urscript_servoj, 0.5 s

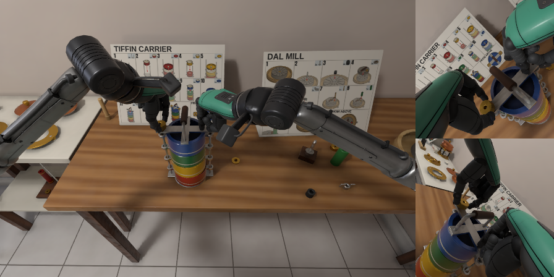R joints 53 42 -56 121 44 -54 25, 473 11 213, 25 25 -93, 66 66 36, 0, tips 21 44 80, 17 48 125, 6 44 74, -10 40 66, -22 38 60. L joints 50 41 -40 122 43 -92 39, 475 114 222, 1 0 -100, -97 26 -1, 11, tips 15 -30 124, 15 -66 125, 7 -45 63, -10 -41 57, -21 -41 52. Torso joints 306. Base. Head 0 42. Camera 110 0 543, 70 0 -72, 0 -100 0
servoj([0.9258, 0.7296, -0.9739, 2.1158, 0.7700, -0.9443, 0.4418]) # right
rq_move(255) # right
set_thumb([0.021, 0.044, 0.080]) # right
set_index([0.017, 0.048, 0.125]) # right
set_middle([0.006, 0.044, 0.074]) # right
set_ring([-0.010, 0.040, 0.066]) # right
set_little([-0.022, 0.038, 0.060]) # right
servoj([0.8736, 0.7093, -0.7046, 2.1233, 0.7538, -1.5987, 0.6806]) # left
rq_move(226) # left
set_thumb([0.015, -0.030, 0.124]) # left
set_index([0.015, -0.066, 0.125]) # left
set_middle([0.007, -0.045, 0.063]) # left
set_ring([-0.010, -0.041, 0.057]) # left
set_little([-0.021, -0.041, 0.052]) # left
set_torso([0.306])
set_base([0.000, 0.000, 0.0000])
set_head([-0.0005, 0.7343])

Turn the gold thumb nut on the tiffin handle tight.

servoj([0.9179, 0.7237, -0.9872, 2.1010, 0.7627, -0.9435, 0.4367]) # right
set_thumb([0.022, 0.044, 0.080]) # right
set_index([0.016, 0.054, 0.126]) # right
set_middle([0.006, 0.044, 0.075]) # right
set_little([-0.022, 0.038, 0.061]) # right
servoj([0.8754, 0.7079, -0.7044, 2.1170, 0.7555, -1.5970, 0.6773]) # left
rq_move(206) # left
set_thumb([0.016, -0.025, 0.124]) # left
set_index([0.015, -0.071, 0.125]) # left
set_middle([0.007, -0.045, 0.067]) # left
set_ring([-0.010, -0.041, 0.061]) # left
set_little([-0.021, -0.040, 0.054]) # left
set_base([0.000, 0.000, -0.0001])
